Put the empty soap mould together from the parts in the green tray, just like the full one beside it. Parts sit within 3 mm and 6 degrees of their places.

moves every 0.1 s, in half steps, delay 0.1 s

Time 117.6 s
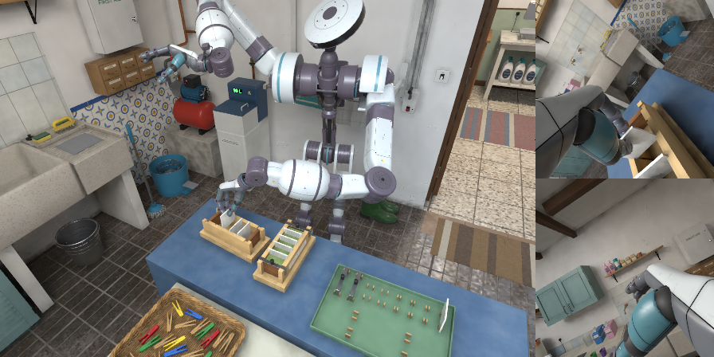C536 R391588555415530457448461576119t521486652i530630654m506630655e438542658 L450718500475594475579505439000t522452652i530434655m506433654e592688493

L500532500
L500534500
L500534500
L500530500
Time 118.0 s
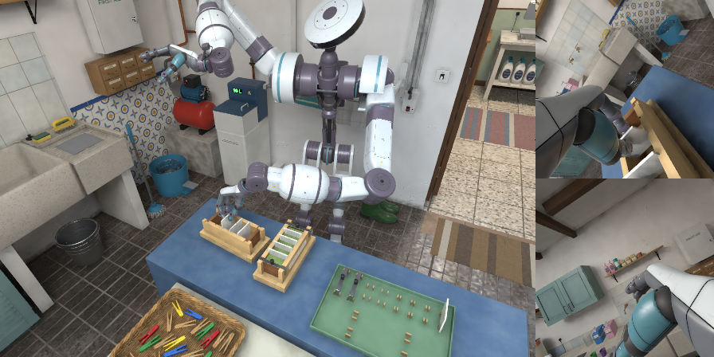C536 R391588555415530457448461576119t521486652i530630654m506630655e438542658 L450725500475594475579505439000t522452652i530434655m506433654e592691494

L500524500
L500518500
L500514500
hold
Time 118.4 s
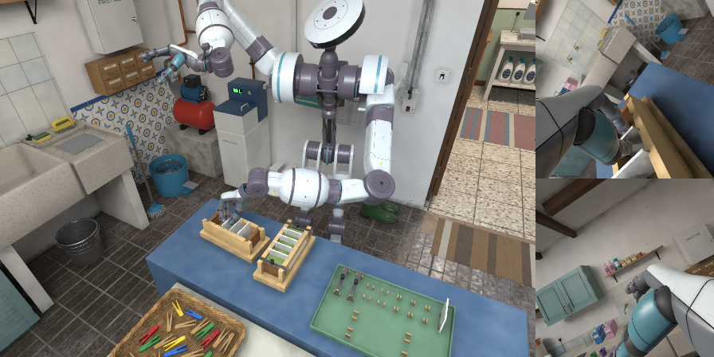C536 R391588555415530457448461576119t521486652i530630654m506630655e438542658 L450730500475594475579505439000t522452652i530434655m506434654e593693496

L500506500
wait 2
Lt501489496i500507497m500504498
Lt500499500i500501500m500501500
Lt500501500i500499500m500499500
hold
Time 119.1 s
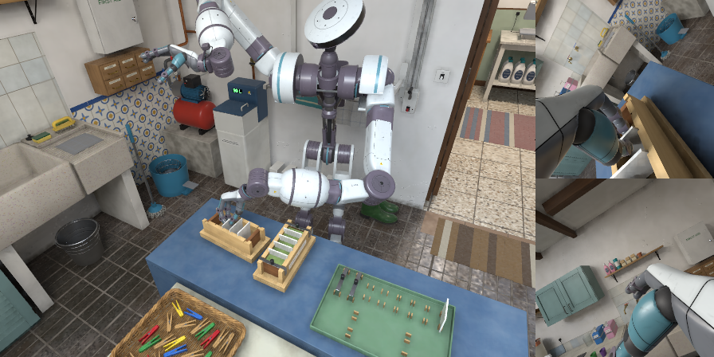C536 R392588555415530457448461576119t521486652i530630654m506630655e438542658 L450730500475594475579505439000t521453653i530433655m506433654e593694496

Lt500500499i500499500m500499500
Lt500501500i500499500m500498500
Lt500502500i500497500m500497500
hold
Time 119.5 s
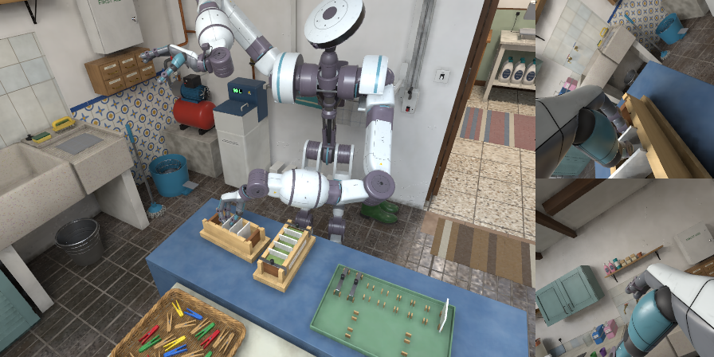C536 R391588555415530457448461576119t521486652i530630654m506630655e438542658 L450731500475594475579505439003t521455653i530431655m506431654e593694496

hold
Li500498500m500498500
L500490500i500498500m500498500
L500472500
L506448497
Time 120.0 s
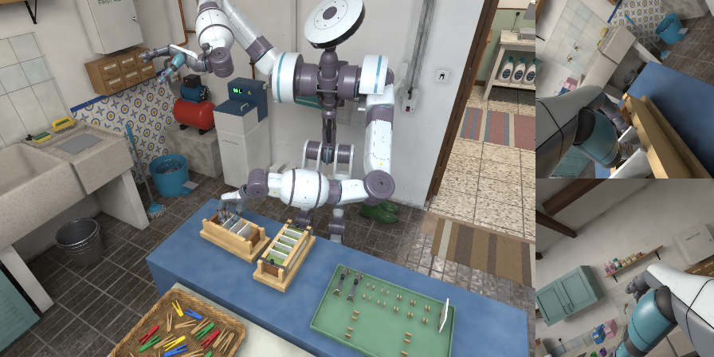C536 R391588555415530457448461576119t521486652i530630654m506630655e438542658 L450731500475594475579505439008t521456653i530428655m506428654e593694496

L515430492t500500501
L536432479
L564454462500498500500e559474475
L586480449
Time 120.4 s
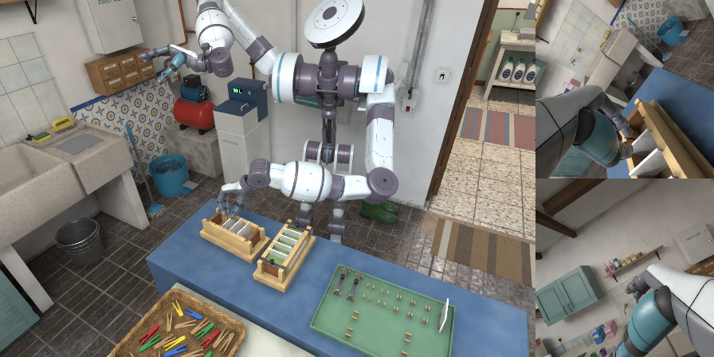C536 R391588555415530457448461576119t521486652i530630654m506630655e438542658 L453718498475593475579505439009t521457653i530427655m506427654e595688492

L596492442500498500500
L596500442502498498500
L596500442500498498500
L594500442500498498500
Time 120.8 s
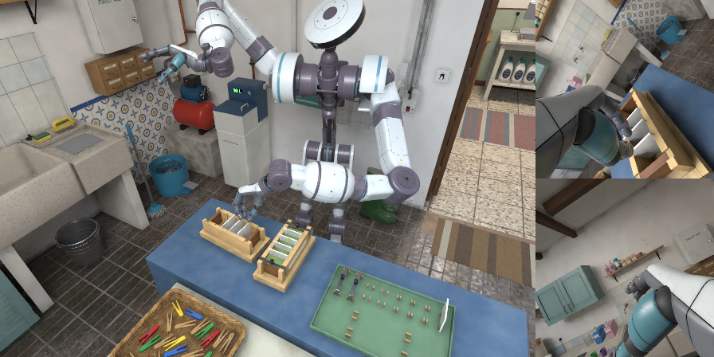C536 R392588554415530457448461576119t521486652i530630654m506630655e438542658 L472715487475593474580505441009t521456654i530427655m506427654e613686489

L596502442500496498500
L596502442
L596502442500498498500e585484506
L596500442500498498500e584480508
